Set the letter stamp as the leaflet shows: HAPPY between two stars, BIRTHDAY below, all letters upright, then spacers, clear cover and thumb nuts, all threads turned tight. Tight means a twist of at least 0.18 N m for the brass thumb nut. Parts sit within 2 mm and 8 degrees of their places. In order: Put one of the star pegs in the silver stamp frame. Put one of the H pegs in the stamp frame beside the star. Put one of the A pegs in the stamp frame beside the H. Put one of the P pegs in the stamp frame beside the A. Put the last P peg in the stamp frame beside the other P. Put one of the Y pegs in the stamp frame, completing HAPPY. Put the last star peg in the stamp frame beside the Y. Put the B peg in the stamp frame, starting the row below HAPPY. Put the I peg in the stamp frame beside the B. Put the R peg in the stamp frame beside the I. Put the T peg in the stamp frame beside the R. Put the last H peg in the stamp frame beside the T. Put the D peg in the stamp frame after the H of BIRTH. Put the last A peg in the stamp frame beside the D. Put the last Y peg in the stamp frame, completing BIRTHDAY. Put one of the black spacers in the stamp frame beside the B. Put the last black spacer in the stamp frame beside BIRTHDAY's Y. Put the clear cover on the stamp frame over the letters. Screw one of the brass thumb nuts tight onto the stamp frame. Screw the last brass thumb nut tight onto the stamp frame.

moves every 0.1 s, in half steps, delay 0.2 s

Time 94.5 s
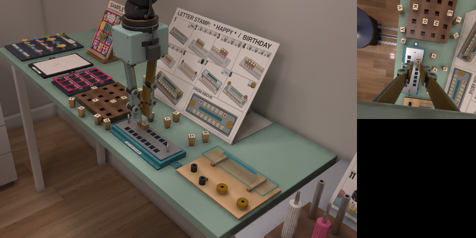C531 R478627481501600500574499567024e415448447

R396500549498482502500
R395500547500482502500
R398500549501484504500
R412502542501488504500
R431504534501492504500
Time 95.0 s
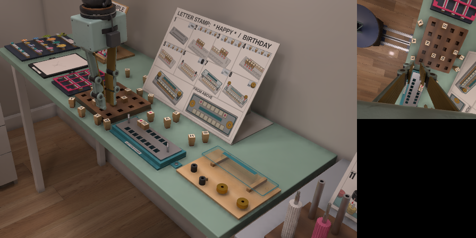C531 R453626492502600500564499577024e399440457

R457510519
R481518508
R496520503
R498512502501500504500
R500504500
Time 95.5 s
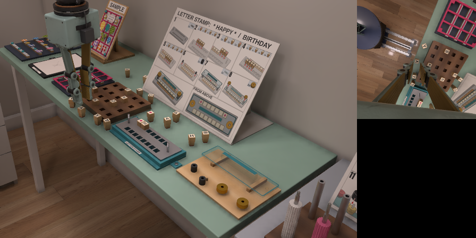C531 R434628501502600500557499582024e392439465

hold
hold
hold
R500510500
R500520500
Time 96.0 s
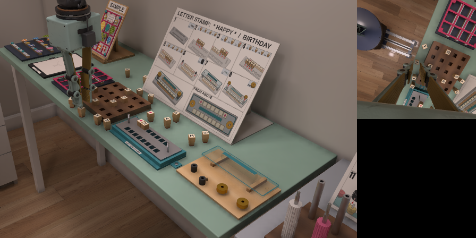C531 R434629501500600500557500582024e393440465

R500526500
R500524500500502500500
R500518500
R500512500
hold
